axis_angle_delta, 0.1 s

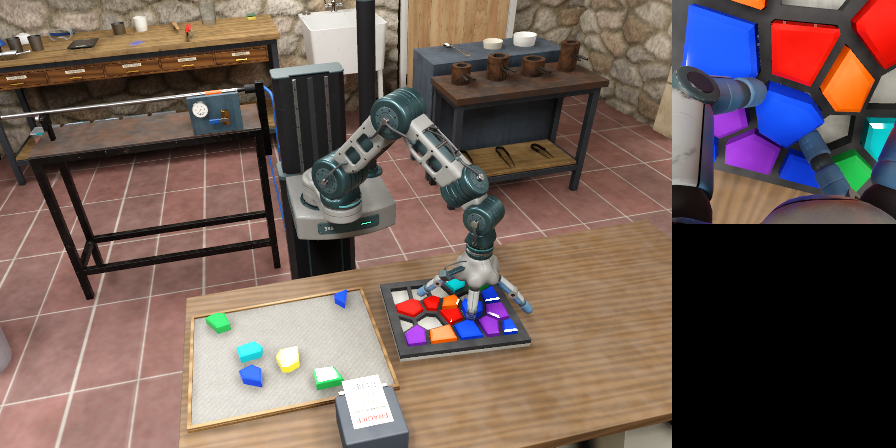R 532 269 847, 0 0 -100, -88 48 0, 45, tips 0 -32 157, 125 0 137, 0 32 157, -125 0 136. Base. Camera 1409 -202 1729, -82 14 -55, 20 98 -5

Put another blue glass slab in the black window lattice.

position: 0.0 0.0 0.0; gripper: 3.0; thumb: 0.0 1.0 -0.3; index: 0.1 0.0 -0.1; middle: 0.0 -1.6 -0.6; ring: 0.0 0.0 0.0
base: 0.0 0.0 0.0
